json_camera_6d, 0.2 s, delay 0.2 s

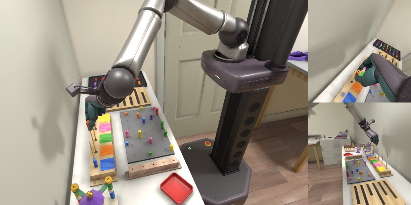R -214 71 658, -29 86 42, -48 -51 71, 2, tips 15 33 125, 16 56 125, 6 45 64, -10 42 57, -22 41 52. Base. Camera 611, -1 -81 -59
{"arm": {"position": [-0.214, 0.071, 0.658], "rotation": [-0.828, -0.002, -0.561, -0.482, -0.510, 0.713], "gripper": 0.002, "thumb": [0.015, 0.033, 0.125], "index": [0.016, 0.056, 0.125], "middle": [0.006, 0.045, 0.064], "ring": [-0.010, 0.042, 0.057], "little": [-0.022, 0.041, 0.052]}, "base": [0.000, 0.000, 0.000]}

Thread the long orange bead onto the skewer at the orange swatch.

{"arm": {"position": [-0.214, 0.114, 0.690], "rotation": [-0.827, -0.002, -0.562, -0.482, -0.510, 0.712], "gripper": 0.000, "thumb": [0.015, 0.041, 0.123], "index": [0.017, 0.050, 0.123], "middle": [0.006, 0.045, 0.065], "ring": [-0.010, 0.041, 0.058], "little": [-0.021, 0.041, 0.052]}, "base": [0.000, 0.000, 0.000]}
